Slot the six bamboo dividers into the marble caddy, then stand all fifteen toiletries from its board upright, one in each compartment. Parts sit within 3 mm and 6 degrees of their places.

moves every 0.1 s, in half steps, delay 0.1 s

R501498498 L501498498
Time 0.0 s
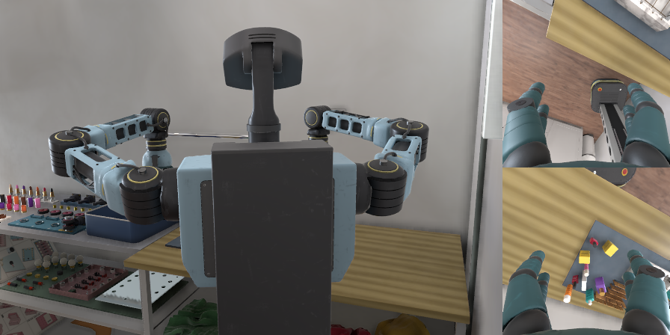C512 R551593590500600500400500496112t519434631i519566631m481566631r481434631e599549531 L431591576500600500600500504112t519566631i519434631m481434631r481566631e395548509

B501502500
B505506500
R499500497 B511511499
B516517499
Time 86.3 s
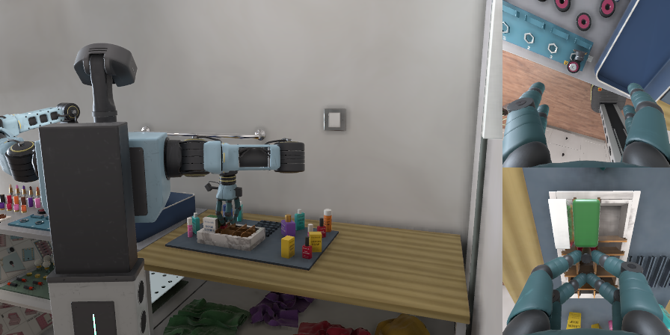C512 R478632634499600500542500591008t519488630i519513630m481506628r481495628e527566576 L330591671500600500600500500112t519566631i519434631m481434631r481566631e292547606

R499500497
hold
hold
hold
R501498498t500507497i500488495m500493497r500507497
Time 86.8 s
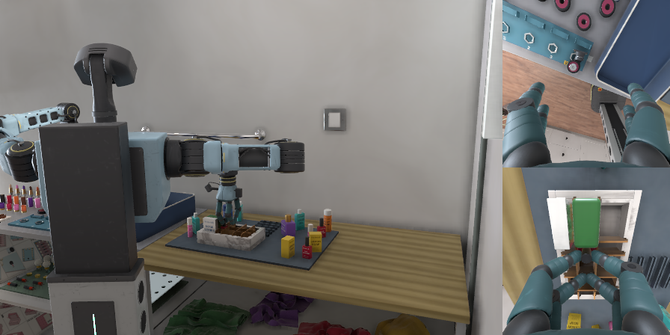C512 R478633634499600500542500591008t519488630i519513630m481506628r481495628e527566576 L330591671500600500600500500112t519566631i519434631m481434631r481566631e292547606

R501496498t500502499i500496499m500498499r500502499
Rt500499500i500501500m500501500r500499500
Rt500497500i500503500m500503500r500497500
Rt500497500i500504500m500504500r500496500
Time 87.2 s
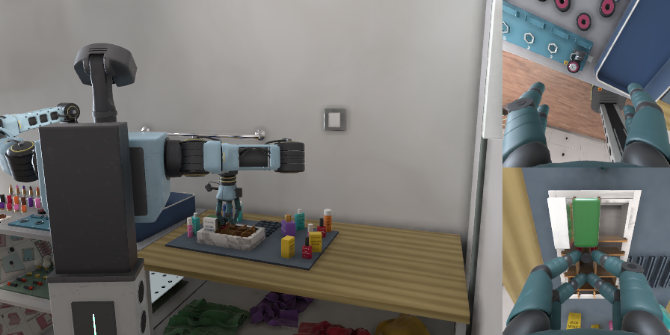C512 R478632634499600500542500591013t519486630i519515631m481508629r481493629e527566576 L330591671500600500600500500112t519566631i519434631m481434631r481566631e292547606

R499496497m500503500r500497500
R499486497i500501500m500504501r500495501
R501472498t500499501i500501500m500505502r500494502
R510464497500498500500t500498501m500506502r500494502
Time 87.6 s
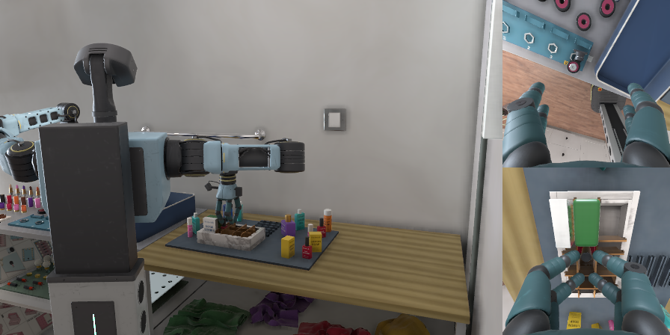C512 R478630634499600500543500591017t519484631i519517631m481512629r481488629e528565576 L330591671500600500600500500112t519566631i519434631m481434631r481566631e292547606

R523462496500496500500t500494500i500505500m500509501r500491501
R555470491500490500500m500508501r500492501
R588476486500484500500i500504500
R620482483500478500500
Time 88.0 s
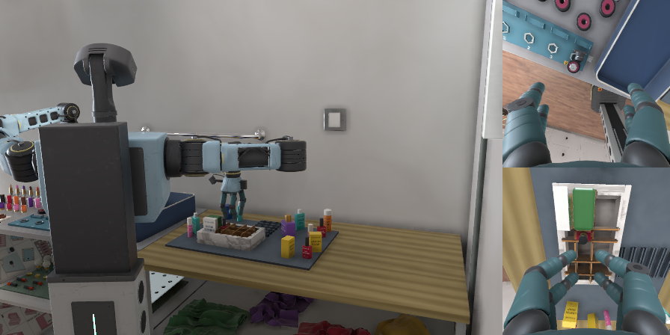C512 R487624633499600500537500593027t519478631i519521631m481521631r481479631e529563568 L330591671500600500600500500112t519566631i519434631m481434631r481566631e292547606

R636486479500476500500
R645490478501474498500e499488429
R650492477499472497500e498496444
R650492477499472497500
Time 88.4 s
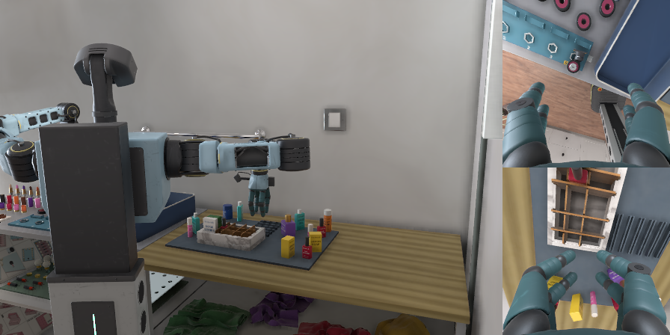C512 R509622630499600501524500597028t519478631i519522631m481522631r481478631e529560557 L330591671500600500600500500112t519566631i519434631m481434631r481566631e292547606

R650494477499474497500
R645498478501474498500
R637500481501476496500
R620502483501478496500
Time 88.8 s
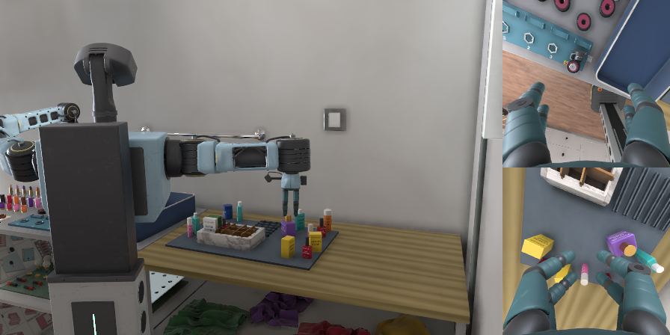C512 R539622626498600500506500600028t519478631i519522631m481522631r481478631e528559550 L330591671500600500600500500112t519566631i519434631m481434631r481566631e292547606

R600506484500482496500
R568516489499486497500
R541526492
R518530496
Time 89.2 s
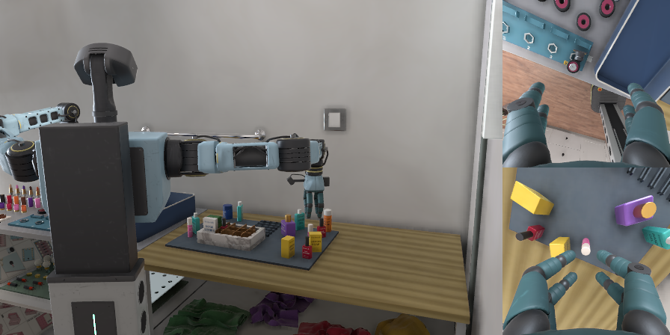C512 R553624624499600500497500600028t519478631i519522631m481522631r481478631e528559552 L330591671500600500600500500112t519566631i519434631m481434631r481566631e292547606

R505526498
R498516499501500498500
hold
hold
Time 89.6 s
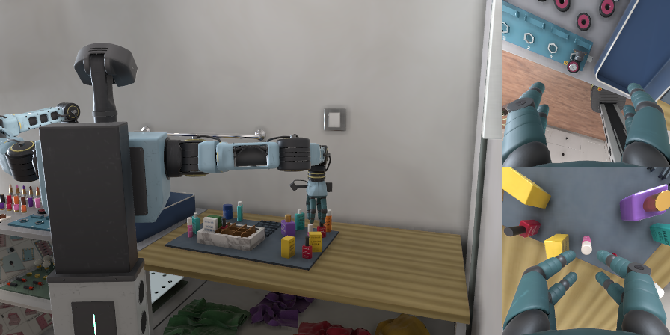C512 R554628624500600500496500600028t519478631i519522631m481522631r481478631e528560553 L330591671500600500600500500112t519566631i519434631m481434631r481566631e292547606

R499498497
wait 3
R498496499
hold
hold
R496498499
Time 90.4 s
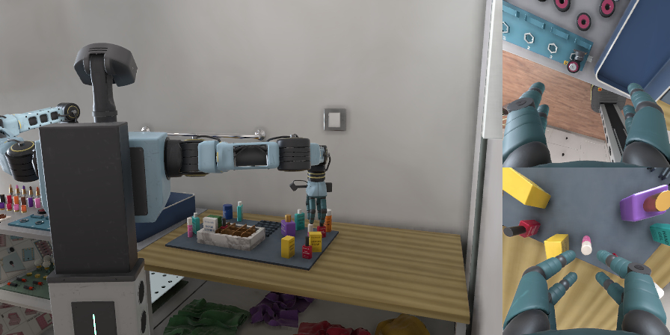C512 R554628624500600500496500600028t519478631i519522631m481522631r481478631e528560553 L330591671500600500600500500112t519566631i519434631m481434631r481566631e292547606

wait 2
R499498497
R499502497
R499512497
R498522499
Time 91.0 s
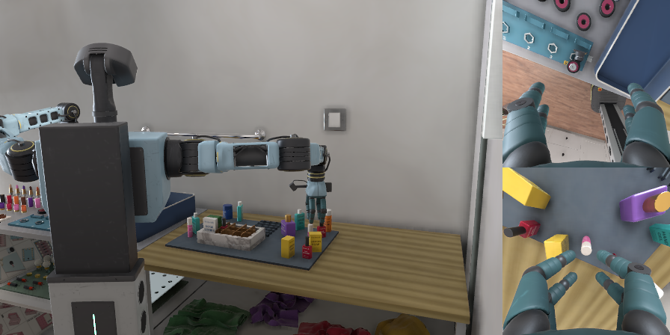C512 R554628624500600500496500600028t519478631i519522631m481522631r481478631e528560553 L330591671500600500600500500112t519566631i519434631m481434631r481566631e292547606

R498530499
R498530499
R498522499
R498514499t500511500i500489500m500489500r500511500
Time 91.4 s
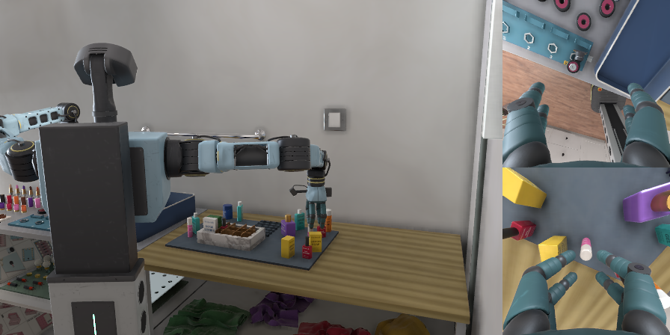C512 R554634624500600500496500600028t519478631i519522631m481522631r481478631e529560554 L330591671500600500600500500112t519566631i519434631m481434631r481566631e292547606

Rt500502500i500496499m500496499r500504499
R499504497t500505498i500490497m500490497r500510497
Rt500505500i500495500m500495500r500505500
Rt500503501i500497501m500497501r500503501
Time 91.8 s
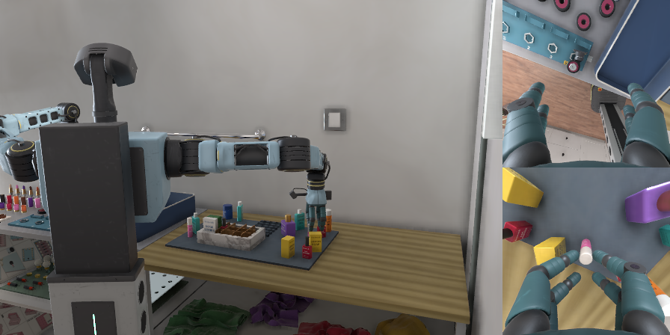C512 R554635624500600500496500600015t519483630i519515630m481514630r481486630e529560555 L330591671500600500600500500112t519566631i519434631m481434631r481566631e292547606

Rt500497501i500503501m500498501r500502501
Rt500501499i500496498m500498499r500502499
Rt500507497i500489495m500492496r500508496
R496492499t500513495i500482493m500486493r500514493
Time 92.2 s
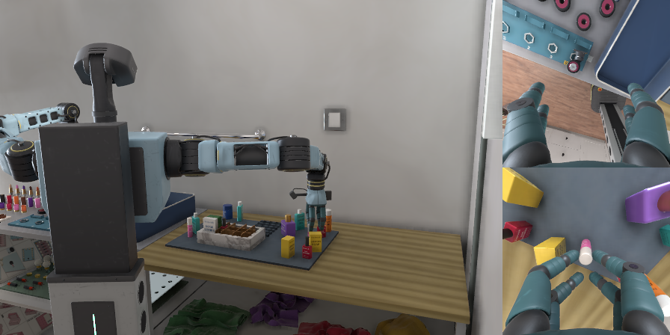C512 R554635624500600500496500600016t519483631i519515631m481511630r481489631e529560555 L330591671500600500600500500112t519566631i519434631m481434631r481566631e292547606

R494478498i500484494
R479464499500506500500m500491496r500509496
R456456498500516500500t500510497e499502480
R423452501500528500500
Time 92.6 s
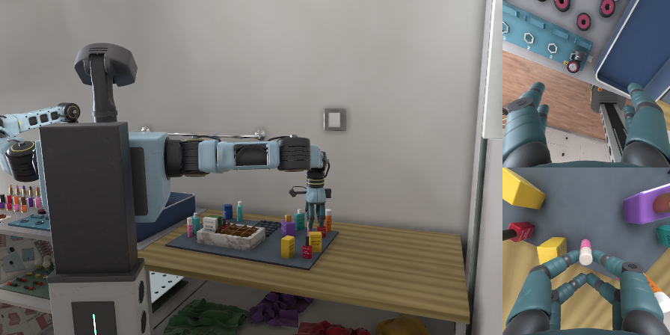C512 R552632624500600500498500600012t519486630i519514630m481506628r481494628e528560552 L330591671500600500600500500112t519566631i519434631m481434631r481566631e292547606

R391450500500540500500
R369452502500548500500
R359456500500552500500
R354460501499554502500
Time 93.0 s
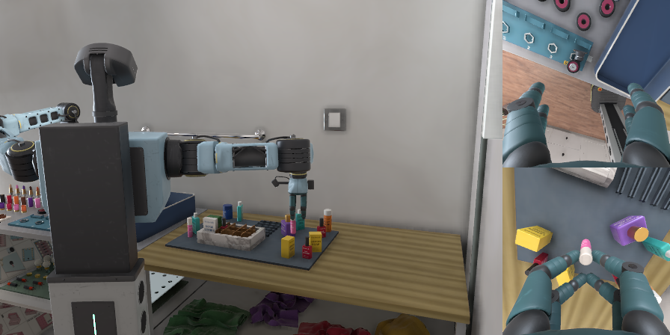C512 R533623625501600500523500597012t519486631i519514631m481506628r481494628e528559548 L330591671500600500600500500112t519566631i519434631m481434631r481566631e292547606

R353462500499554502500
R352464502499554502500
R352466502499556502500
R354468501501554503500
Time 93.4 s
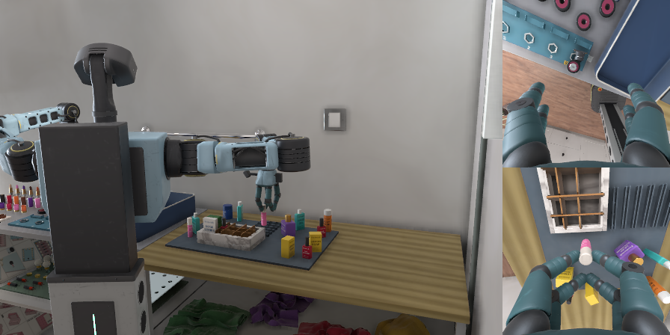C512 R507616625501600500554499584012t519486631i519514631m481506628r481494628e528559553 L330591671500600500600500500112t519566631i519434631m481434631r481566631e292547606

R361472501501552503500
R374478500501546503500
R393484500499540502500
R417494499499530502500
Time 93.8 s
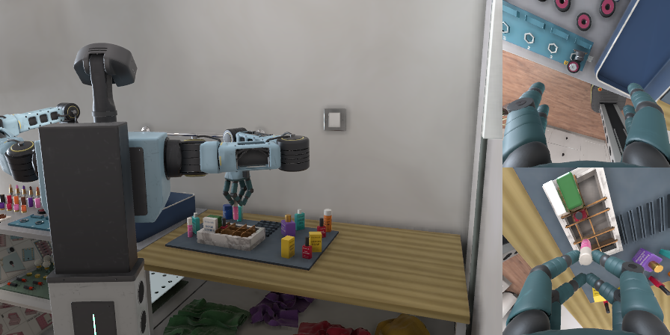C512 R485612626501600500575499566012t519486631i519514631m481506628r481494628e529560563 L330591671500600500600500500112t519566631i519434631m481434631r481566631e292547606

R443508498499520502500
R467518498501512503500
R485522499
R494518498
